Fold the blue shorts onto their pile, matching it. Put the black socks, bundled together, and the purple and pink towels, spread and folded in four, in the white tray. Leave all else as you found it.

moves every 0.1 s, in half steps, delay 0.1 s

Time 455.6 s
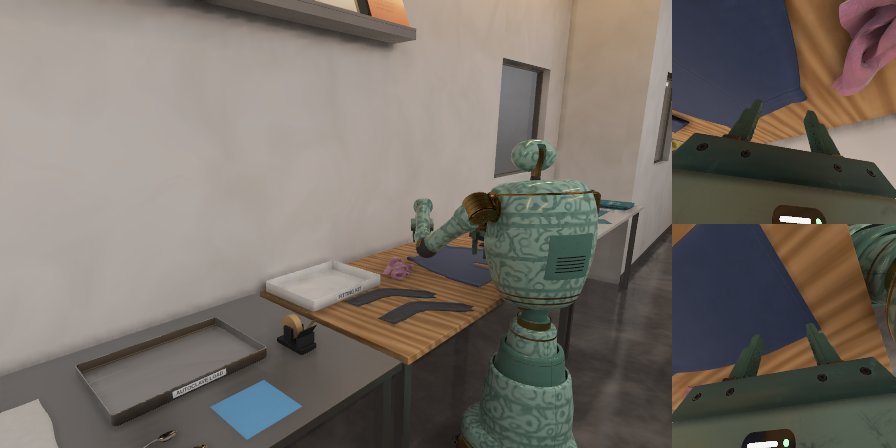C512 R668640726499600500539500408060e733573755 L611637784507591542401502512060e600621697

hold
hold
hold
R493504491500494500500 L498504512500504500500
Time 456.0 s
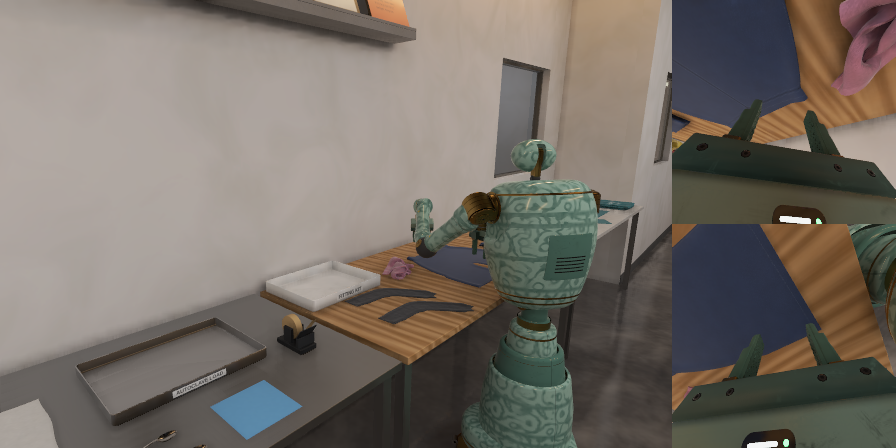C512 R668640726499600500540500408060e733573755 L610637784507591542401502512060e600621697

R484508479500488500500 L495512526499508502500
R476516470500484500500 L495522538497514501500
R471524467500480500500 L496530547497518501500
R473530467500476500500 L493532549499518504500
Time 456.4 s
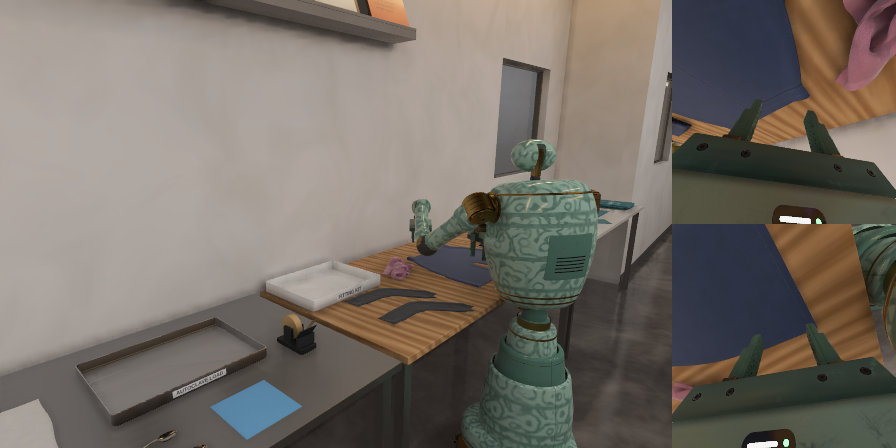C512 R664643721500600500549500413060e726576752 L609641791510591540402502520060e602618703

R476532470500476500497 L494536542499518504497
R480536474500476500500 L497540537499520504497
R482538479500478500500 L499542532499520502500
R488542485500480500500 L500544525499516502500
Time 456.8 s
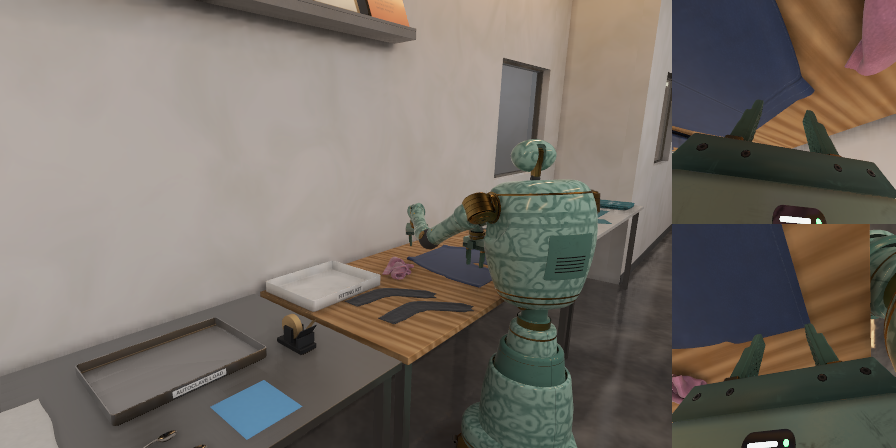C512 R659651715500600500564500423057e720583748 L608650800514592536406500534057e606612710

R493544489500482500500 L500546519499512502500
R494548492 L501550515499508502500
R495552496 L502552511
R497544497 L502544507
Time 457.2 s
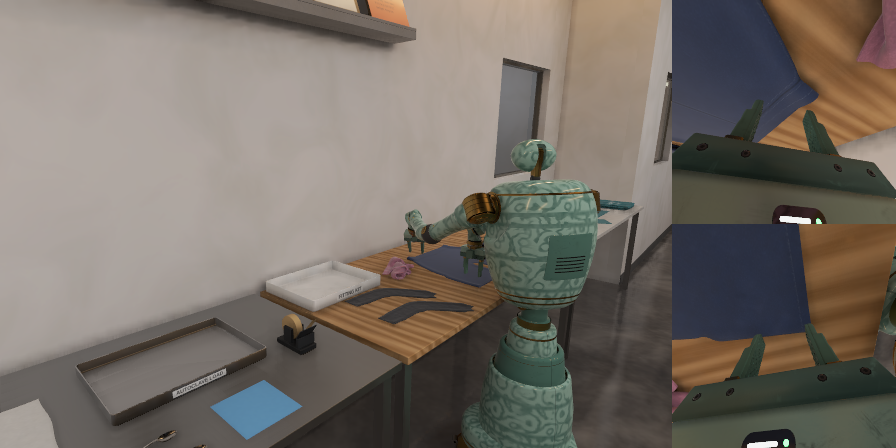C512 R657662713501600500571499430057e718592745 L608661804516593534409500542057e610609714

R499530497 L501532503
R501516498 L500516500
hold
hold
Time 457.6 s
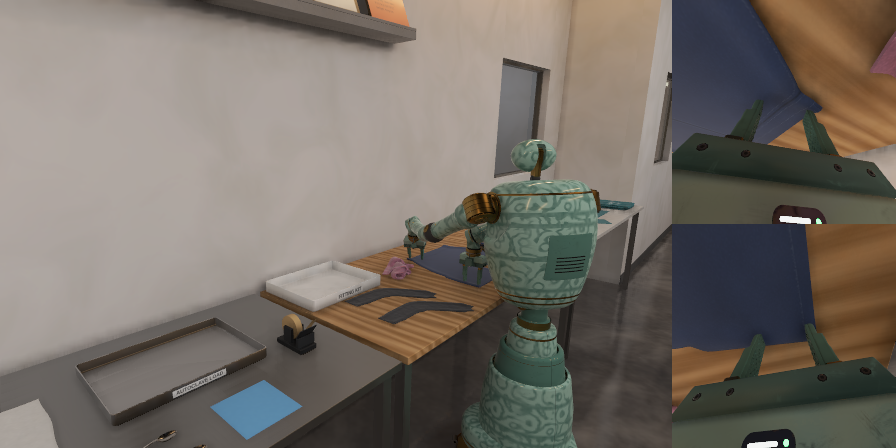C512 R656668713500600500571500430057e719595744 L608667805515593534409500542057e612609715

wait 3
R501498498
L501496498
hold
hold
